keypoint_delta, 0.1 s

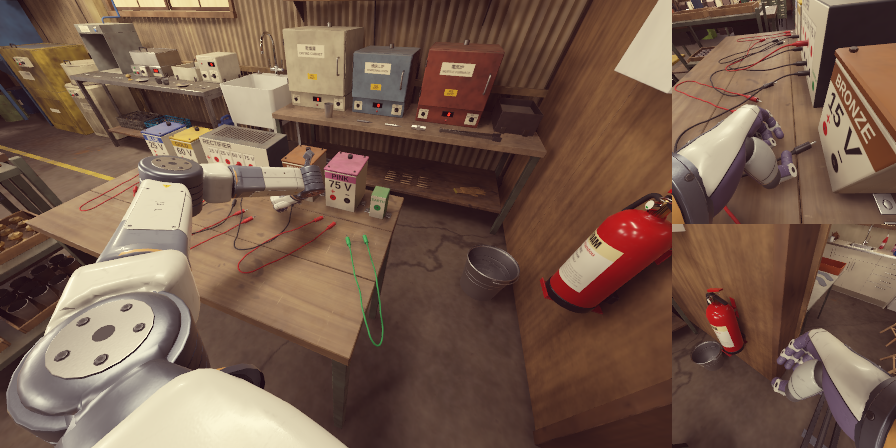R 522 242 107, 4 86 50, 100 0 -9, 22, tips 15 29 124, 21 65 126, 4 65 125, -12 66 122, -28 68 109. L -165 517 701, 4 86 50, 100 0 -8, 11, tips 18 -28 106, 17 -66 108, 6 -44 74, -10 -40 66, -21 -39 60. Base. Head 39 41. Camera 544, 0 66 75, 100 0 0

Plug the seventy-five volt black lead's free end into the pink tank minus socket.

R499500499505499500496499501t500500500i500500500m500500500r500500500l500500500 L503501502t500500500i500500500m500500500r500500500l501500499
